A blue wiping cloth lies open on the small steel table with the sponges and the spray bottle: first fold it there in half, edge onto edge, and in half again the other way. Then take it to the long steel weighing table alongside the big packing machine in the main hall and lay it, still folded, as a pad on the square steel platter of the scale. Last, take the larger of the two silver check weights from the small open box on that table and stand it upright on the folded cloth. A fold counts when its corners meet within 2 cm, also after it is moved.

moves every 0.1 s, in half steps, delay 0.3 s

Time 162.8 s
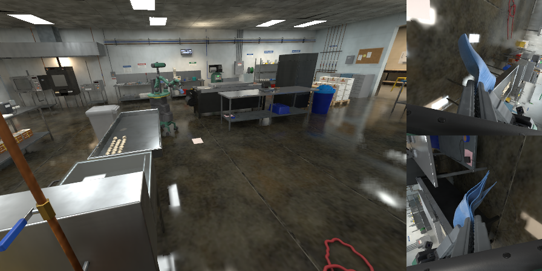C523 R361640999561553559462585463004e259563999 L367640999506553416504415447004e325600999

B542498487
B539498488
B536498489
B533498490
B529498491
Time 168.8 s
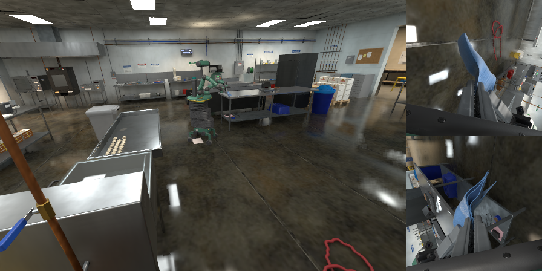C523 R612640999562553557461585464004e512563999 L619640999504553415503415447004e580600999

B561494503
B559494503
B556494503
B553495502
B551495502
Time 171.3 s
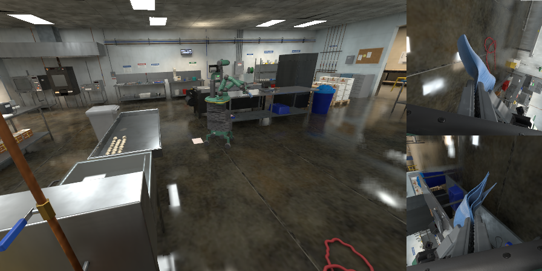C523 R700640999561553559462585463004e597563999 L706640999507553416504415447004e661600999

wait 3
B502500501
B505500503
B509499505
B514499506
B519499508
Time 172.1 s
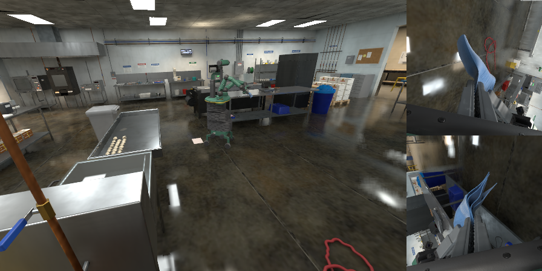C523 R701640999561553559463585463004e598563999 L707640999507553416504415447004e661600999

B523498511
B526498514
B530498515
B534498517
B538498519
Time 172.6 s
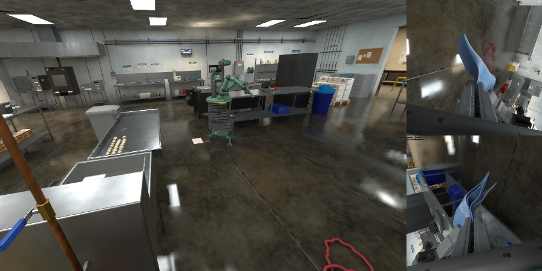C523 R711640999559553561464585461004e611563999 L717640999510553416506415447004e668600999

B542498521
B546497522
B549497524
B552497526
B555497527
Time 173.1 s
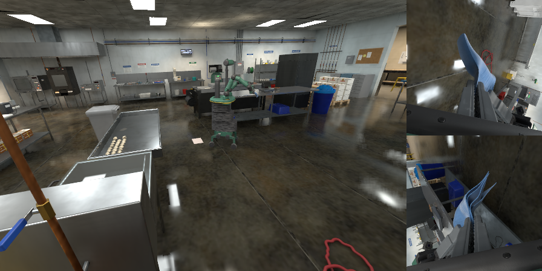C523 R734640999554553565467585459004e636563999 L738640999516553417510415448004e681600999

B558497528
B560497530
B562497531
B565497532
B567497533
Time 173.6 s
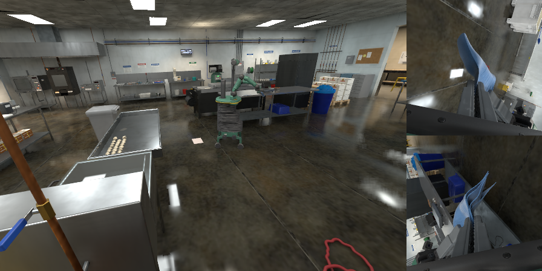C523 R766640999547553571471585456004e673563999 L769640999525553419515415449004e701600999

B569497534
B571497535
B572497536
B572497536
B573497536
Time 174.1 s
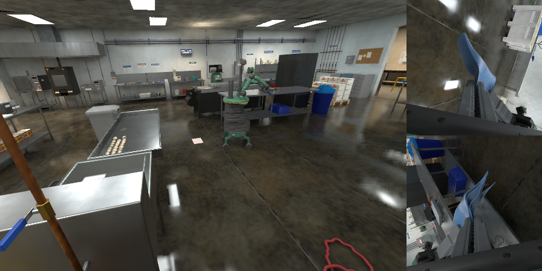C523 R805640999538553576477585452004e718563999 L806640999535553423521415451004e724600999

B574497537
B575497537
B575497537
B574497537
B573496537
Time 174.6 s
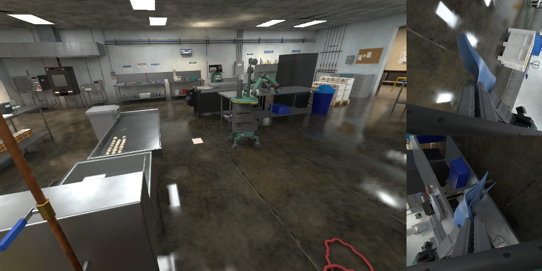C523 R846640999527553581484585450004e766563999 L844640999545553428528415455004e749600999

B573496536
B572497535
B571497535
B570497535
B568497534
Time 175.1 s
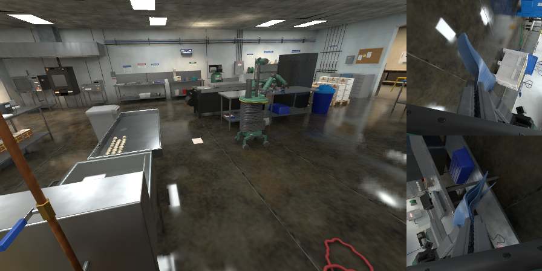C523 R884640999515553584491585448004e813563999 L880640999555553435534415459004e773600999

B566497532
B564497531
B561497531
B559497530
B556497528
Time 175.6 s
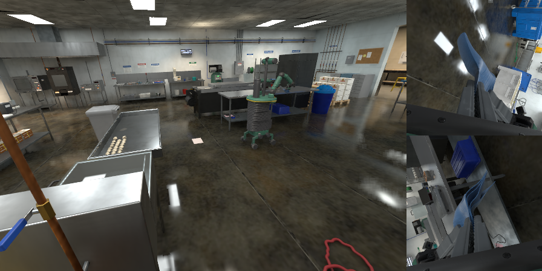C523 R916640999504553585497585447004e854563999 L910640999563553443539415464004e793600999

B553497526
B550497525
B547498523
B543498521
B540498520
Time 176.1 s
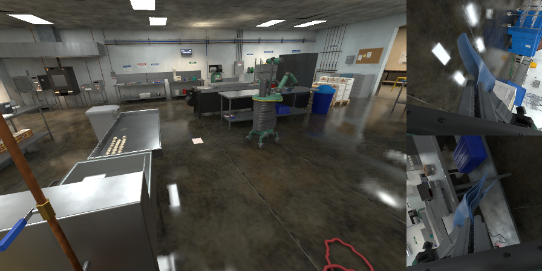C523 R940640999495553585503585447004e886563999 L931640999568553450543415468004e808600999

B536497518
B532498516
B528498514
B524498512
B520499510
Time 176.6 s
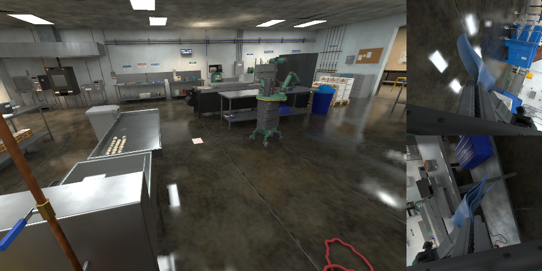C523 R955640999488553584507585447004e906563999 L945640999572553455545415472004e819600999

B516499508
B512499506
B507499504
hold
hold
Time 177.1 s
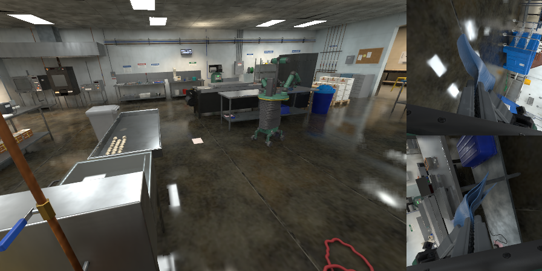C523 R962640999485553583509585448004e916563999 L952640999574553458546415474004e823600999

hold
hold
hold
hold
hold
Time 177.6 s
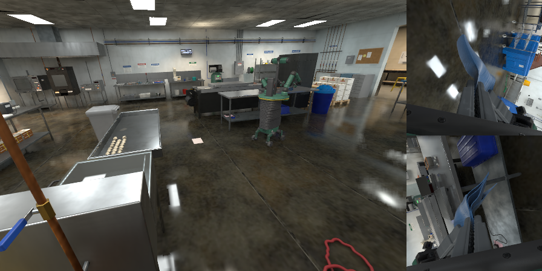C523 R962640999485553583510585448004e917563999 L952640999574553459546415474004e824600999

hold
B502499502
B506497505
B512495509
B517492514
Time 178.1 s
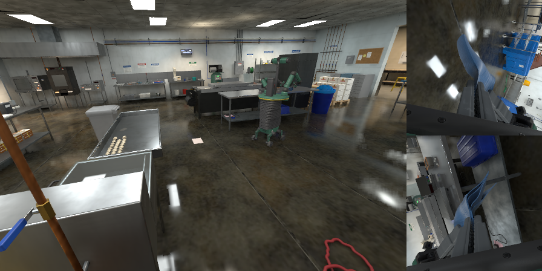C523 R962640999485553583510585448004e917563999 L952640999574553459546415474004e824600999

B521490518
B525488522
B530486525
B535484529
B539483533
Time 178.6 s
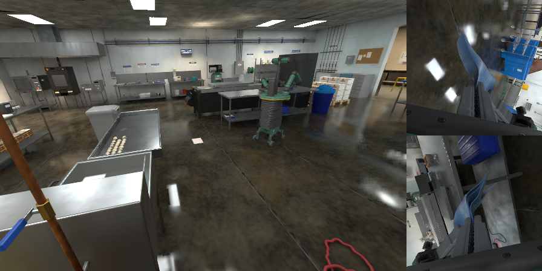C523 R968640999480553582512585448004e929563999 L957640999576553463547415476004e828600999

B543481536
B547480539
B550478542
B553477545
B556475547
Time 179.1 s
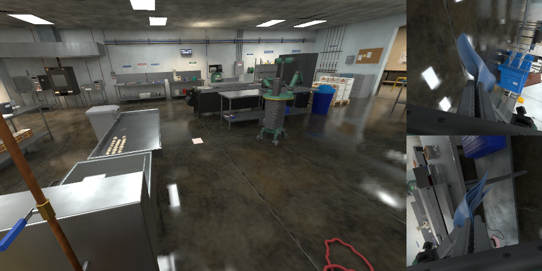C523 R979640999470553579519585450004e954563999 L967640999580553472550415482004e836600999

B559475549
B561474551
B563473553
B565472554
B566472555
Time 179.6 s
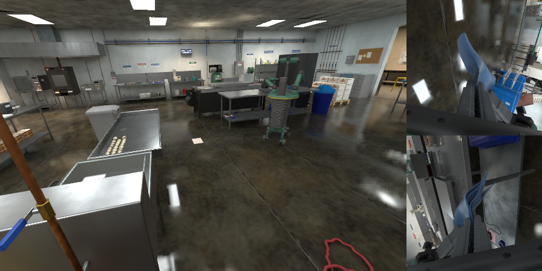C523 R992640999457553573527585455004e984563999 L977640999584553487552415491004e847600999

B567472556
B568472556
B568471556
B567471557
B566472556
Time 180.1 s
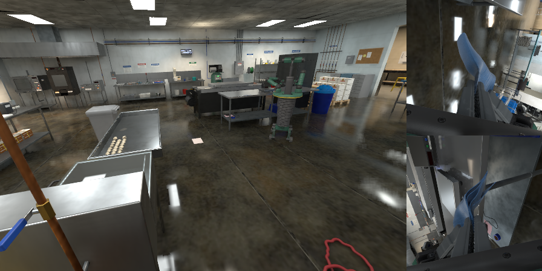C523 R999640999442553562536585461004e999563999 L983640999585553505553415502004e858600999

B566472555
B565473554
B563473552
B560474550
B558475549
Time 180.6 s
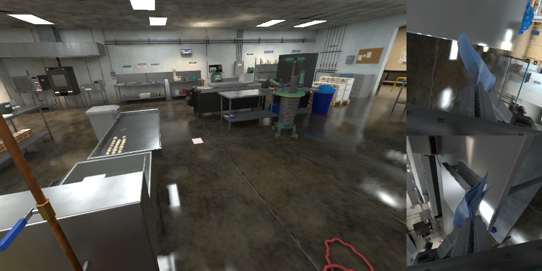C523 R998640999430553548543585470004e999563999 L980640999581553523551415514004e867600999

B556476547
B553477544
B549479541
B545480539
B542481536
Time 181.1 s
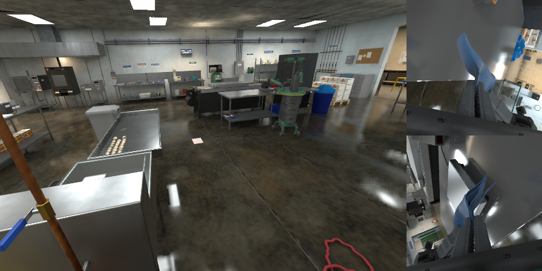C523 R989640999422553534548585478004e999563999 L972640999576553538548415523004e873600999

B538483532
B533485528
B529487524
B525489521
B520491517
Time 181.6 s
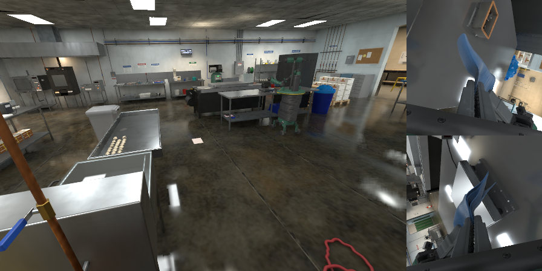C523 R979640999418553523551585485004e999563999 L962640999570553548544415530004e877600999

B515493513
B510495508
B505497504
hold
hold
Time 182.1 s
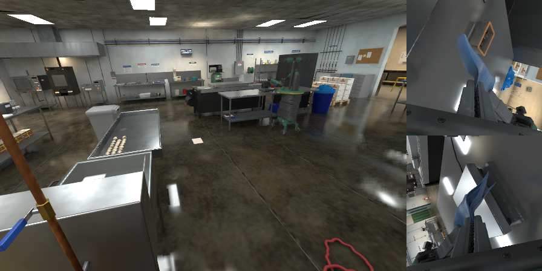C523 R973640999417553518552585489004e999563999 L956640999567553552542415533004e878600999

hold
hold
hold
hold
hold
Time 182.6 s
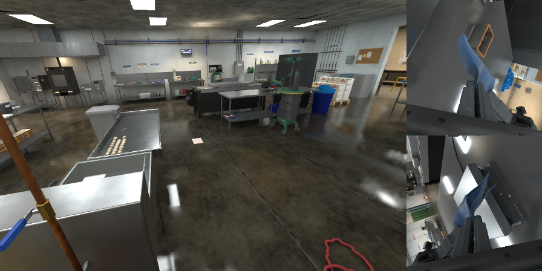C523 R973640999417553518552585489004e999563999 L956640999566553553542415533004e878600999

hold
R480498500 L480498500
R455500504 L454500502
R426502505 L426502505
R405504506500498500500 L406504505500498500500
R396504508 L396506505
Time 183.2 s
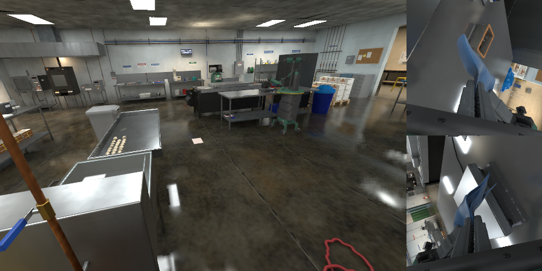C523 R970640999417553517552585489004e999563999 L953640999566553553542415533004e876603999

R396504508 L396504508
R398502507503500500500 L398504507498498501500
R398502507 L400504507
R398502507 L400504507500498500500
R400504507501500502500 L400506507500498500500
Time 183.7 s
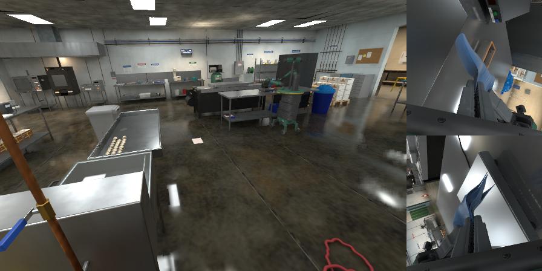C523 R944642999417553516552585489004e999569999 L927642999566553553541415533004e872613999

R408508507501498502500 L408510507
R421514504 L422514503498498501500
R452528496 L454528495
R482542486 L482542486
R505546476 L504546475
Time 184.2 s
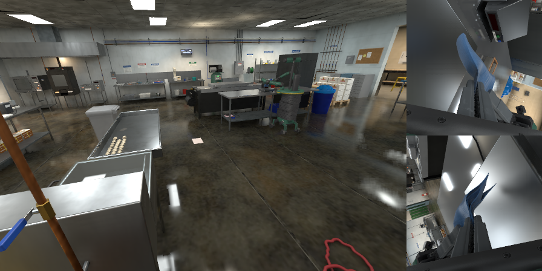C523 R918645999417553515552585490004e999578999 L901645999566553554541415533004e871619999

R513544470 L512544469
R514542465 L512540466
R512540463 L511538464
R512534466 L510534467
R510530470e506506508 L510530470
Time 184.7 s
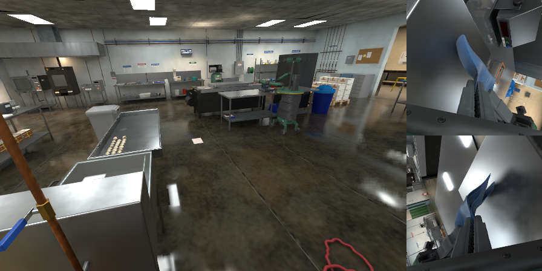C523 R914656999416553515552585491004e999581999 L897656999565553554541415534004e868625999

R510528473e504508509 L510526473
R510526473e508510511 L510526473
R509520478e508510511 L509520478
R508514484e504508509 L508512484
R504506489 L504504492
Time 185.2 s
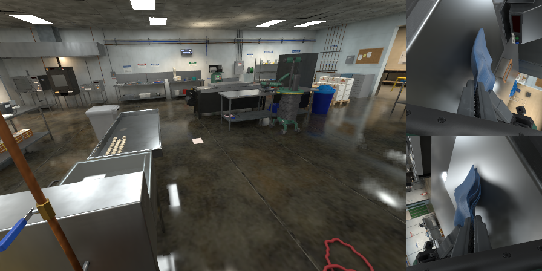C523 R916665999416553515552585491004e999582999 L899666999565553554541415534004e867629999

L502500496
hold
hold
hold
hold
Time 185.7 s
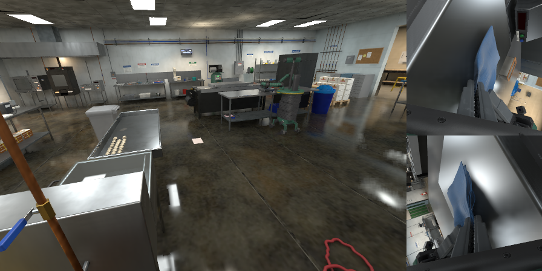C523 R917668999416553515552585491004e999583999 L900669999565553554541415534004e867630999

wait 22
R503494498500500500510 L504492499500500500510
R500490497499500498518 L506490498500500500518
R502486496 L506486498498500501500
R505486494500500497504 L504486495497500502504
R518486494500500497500 L490484487498500504500
R532488493499500496500 L479486478
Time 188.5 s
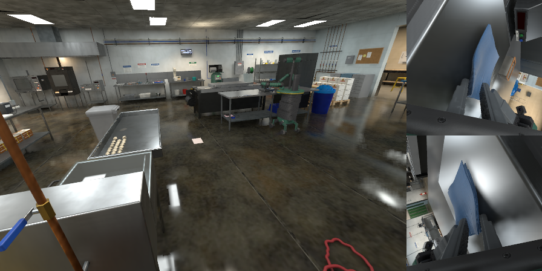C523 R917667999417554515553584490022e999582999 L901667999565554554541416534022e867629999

R542490493 L471488474500500503500
R544490492499500496506 L467488472497500502506
R542478493500500493500 L471478474495500506500
R538462494499498488505 L476462478492500509505
R528440494497498482500 L481438482488500514500
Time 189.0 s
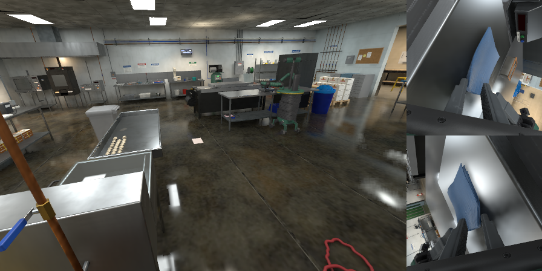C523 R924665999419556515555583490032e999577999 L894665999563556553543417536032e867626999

R521424494496500478503 L486424485486500518503
R518428497496500481500 L493430490488500514500
R513446498496500485500 L496446495490500510500
R507472500 L499470498
R503490500500500497500
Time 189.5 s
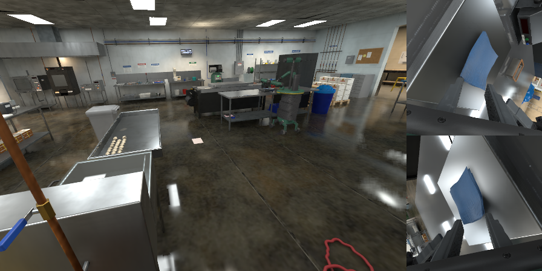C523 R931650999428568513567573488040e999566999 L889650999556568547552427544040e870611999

hold
hold
R506498501501500504500 L507498500497494502500
R512502506500498507503 L515500504489486506497
R521506512500494513500 L526502508480474507500
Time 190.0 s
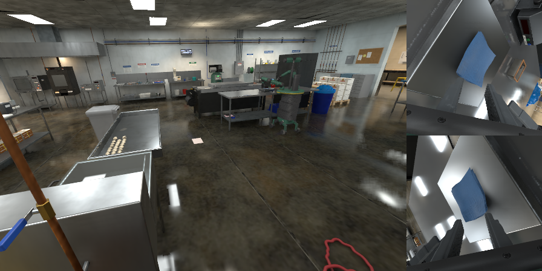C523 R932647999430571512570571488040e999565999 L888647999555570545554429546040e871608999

R529510518502492519505 L536504511474466509496e530438510
R531512522501492522500 L542504513470460510500e540428520
R531512522501490522500 L542504513468456511500
R531510522501490524500 L541504512468454511500
R530512523501490524504 L543506510467454510497
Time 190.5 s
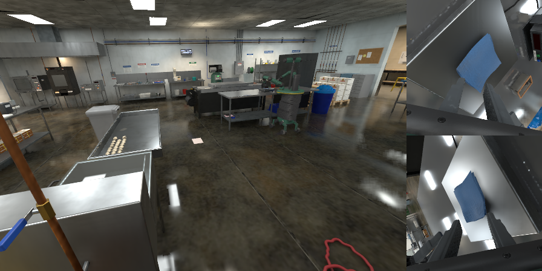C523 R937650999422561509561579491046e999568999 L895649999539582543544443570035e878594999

R526514521502490523500 L547510512467456510500
R522518519502492523500 L548514514466456511500
R514522515501492524500 L551522514466454511500
R508526514501492524504 L556526515468454511496
R506526511501492522500 L558528517471458512500
